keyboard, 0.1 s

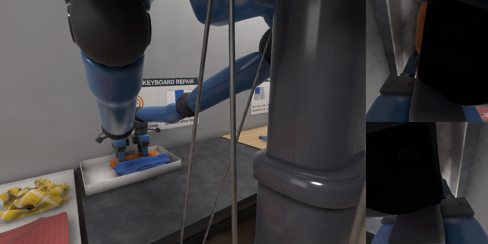R -218 366 947, 1 100 -2, -51 2 86, 48. L -317 368 889, 1 100 -2, 51 -2 -86, 46. Base. Camera 388, -1 20 98, 100 4 0

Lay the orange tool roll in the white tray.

R> r2 x3 L> r2 x1
